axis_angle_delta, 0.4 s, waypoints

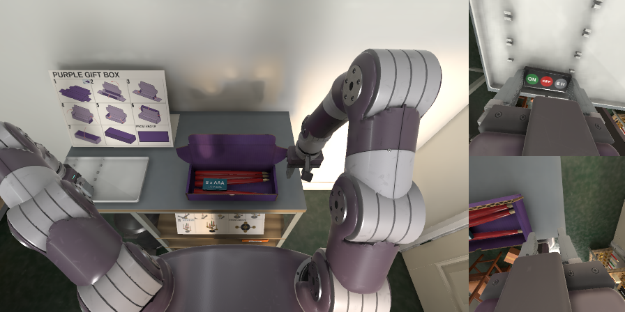R 401 -203 117, 0 1 -100, 0 -100 -1, 40. L 383 565 19, 0 1 -100, 0 -100 -1, 84. Base. Head 0 55. Camera 15 2 772, 57 0 -82, 0 -100 0

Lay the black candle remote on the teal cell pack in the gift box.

right position: 0.0 -0.1 0.0; rotation: -0.31 -0.95 0.04 0.5; gripper: 4.1
left position: 0.0 -0.4 2.7; rotation: -0.29 -0.06 0.95 0.9; gripper: 7.7
base: 0.0 0.0 0.0
head: 0.0 0.1
